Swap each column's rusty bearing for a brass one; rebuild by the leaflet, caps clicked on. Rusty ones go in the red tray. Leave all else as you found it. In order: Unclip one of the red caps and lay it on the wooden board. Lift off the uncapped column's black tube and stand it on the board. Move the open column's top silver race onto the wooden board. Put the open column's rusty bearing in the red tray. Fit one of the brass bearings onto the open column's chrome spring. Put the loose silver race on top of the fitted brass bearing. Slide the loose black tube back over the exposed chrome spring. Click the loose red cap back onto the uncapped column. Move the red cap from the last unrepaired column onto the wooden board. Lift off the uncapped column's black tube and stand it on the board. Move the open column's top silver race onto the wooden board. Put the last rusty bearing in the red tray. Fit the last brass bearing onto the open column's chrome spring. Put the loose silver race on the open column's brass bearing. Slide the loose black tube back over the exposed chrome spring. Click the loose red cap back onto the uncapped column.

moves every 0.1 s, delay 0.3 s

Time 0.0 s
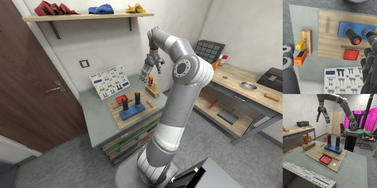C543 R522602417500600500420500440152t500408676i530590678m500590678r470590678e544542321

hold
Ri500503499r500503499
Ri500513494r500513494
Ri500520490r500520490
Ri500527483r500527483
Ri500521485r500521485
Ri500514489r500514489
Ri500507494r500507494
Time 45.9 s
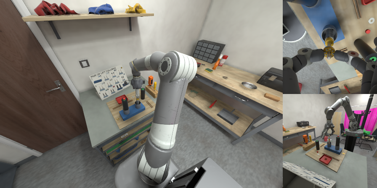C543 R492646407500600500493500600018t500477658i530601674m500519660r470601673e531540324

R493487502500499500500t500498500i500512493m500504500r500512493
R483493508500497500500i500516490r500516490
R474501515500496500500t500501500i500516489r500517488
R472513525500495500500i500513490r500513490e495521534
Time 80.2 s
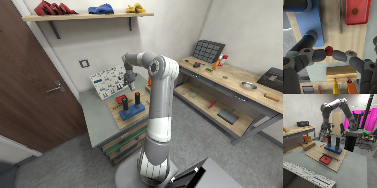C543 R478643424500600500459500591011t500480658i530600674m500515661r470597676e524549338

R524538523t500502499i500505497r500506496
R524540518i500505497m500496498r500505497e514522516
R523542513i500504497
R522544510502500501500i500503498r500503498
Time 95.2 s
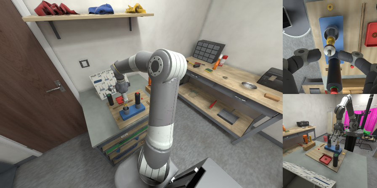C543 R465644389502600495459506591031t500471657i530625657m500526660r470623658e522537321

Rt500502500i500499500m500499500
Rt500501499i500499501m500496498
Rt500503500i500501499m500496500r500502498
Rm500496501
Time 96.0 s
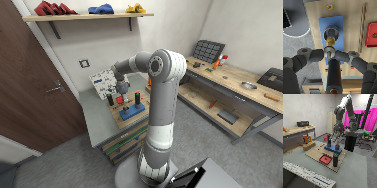C543 R465645389502600495459505591020t500476658i530625657m500519660r470622659e522537322

Ri500493506r500495504
Rt500503499i500492506m500495498r500494505
R500499500i500492506r500496503
R500496500i500492506r500498502
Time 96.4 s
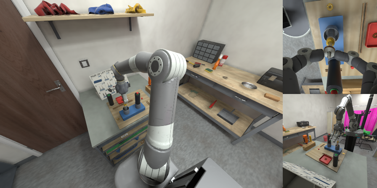C543 R465645389502600495459505591019t500476658i530621660m500519660r470619662e522537322

R500493500i500492505r500498501
R500492500i500492505m500495498r500498501e502499498
R500492500i500492505e503499498
R501492500i500492504
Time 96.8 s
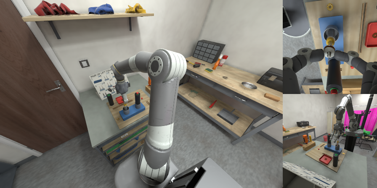C543 R465644388502600495459505591019t500476658i530612667m500519660r470613667e522537322

R500491500
R500489499
R500489500
R500493500
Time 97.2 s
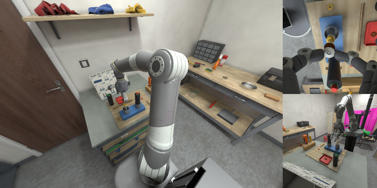C543 R465641389502600495459505591019t500476658i530602673m500519660r470606672e522537321

hold
hold
R499498509
R497497520i500502499m500496499r500506496
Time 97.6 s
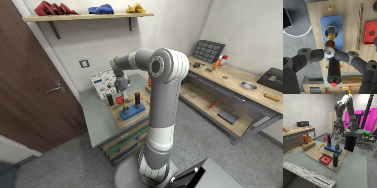C543 R465637388502600495459505591019t500476658i530600673m500519660r470606672e522536319

R494502533501500500500t500502499i500505498m500497499r500508495
R493509542i500507497r500508494
R494517545502500501500i500507496r500507495
R496524545i500505497e497528537
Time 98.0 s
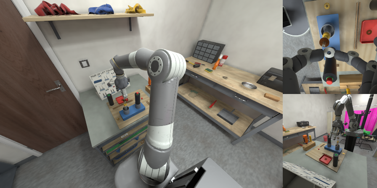C543 R464636395502600495459505591019t500476658i530601673m500519660r470607671e521537322

R500530541i500505497r500501499e498530534
R504535538502499501500i500504497m500498499r500502498e499528529
R508537535503499501500i500503498e501526525
R510538532503500501500i500503498r500500499e502526523
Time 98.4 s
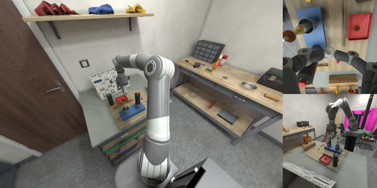C543 R462645414501600496459504591019t500476658i530609669m500519660r470616665e519549339

R513540530r500498501e503527521
R515540530503500501500e505527519
R518540530
R519540528503500501500
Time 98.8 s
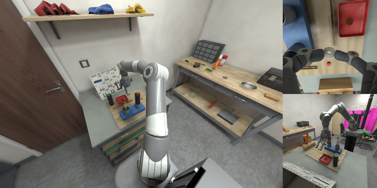C543 R465661429500600498459502591019t500476658i530613666m500519660r470615664e519562351

R519540527i500501499r500501500
R518540525502500501500
R514538519502500501500
R509533512
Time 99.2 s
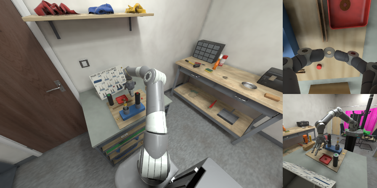C543 R473679442500600501459499591019t500476658i530614666m500519660r470614665e520575360

R504524506502500500500
R501515502r500501499e505508502
R500506500
hold
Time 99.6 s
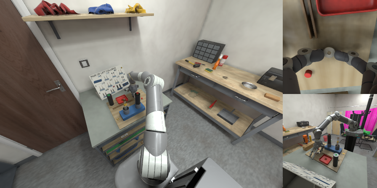C543 R478695449499600502459498591019t500476658i530615665m500519660r470616665e520587366

R500500500r500499500
hold
Rt500501499
R500499500t500501500m500499500r500501500
R500497500t500499500m500501500
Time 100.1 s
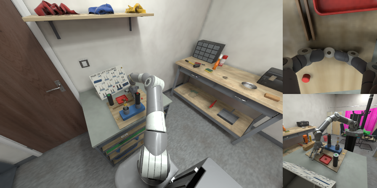C543 R478698450499600503459497591019t500476658i530615665m500519660r470616664e521590367

R500491499t500498500m500502500r500501500
R499485498500501500500t500496500m500504500
R498475492500504500500t500498500i500504497m500504500r500503497
R497466486499506500500i500507495r500505495
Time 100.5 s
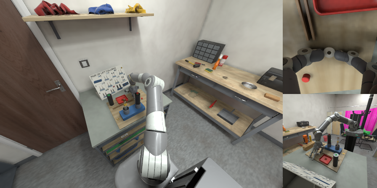C543 R478697450499600503459497591019t500476658i530615665m500519660r470616664e521589367

R496460479499507500500i500508494r500506494
R494459473499507500500t500501500i500505496r500506495
R493459470498508500500i500502498e505465478
R494460470498508500500i500501499e505468478
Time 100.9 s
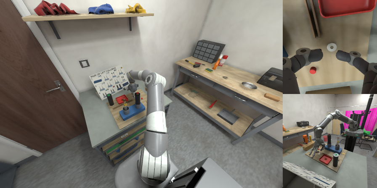C543 R478687446499600503464497593026t500474658i530619662m500523660r470618662e522581363

R493460469498508500500i500501499
R493460469498508500500i500503497
R493460468498508500500
R493462468498508499500
